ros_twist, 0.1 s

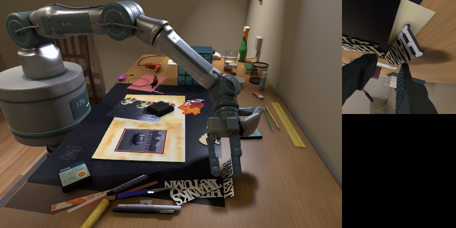R 777 -373 786, 11 -83 -55, 99 12 1, 36. Camera 673 -793 1196, -12 85 -51, 99 14 0

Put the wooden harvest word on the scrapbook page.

twist: {linear: {x: -0.008, y: -0.003, z: -0.006}, angular: {x: 0.00, y: -0.02, z: -0.02}}
gripper: {position: 0.030}
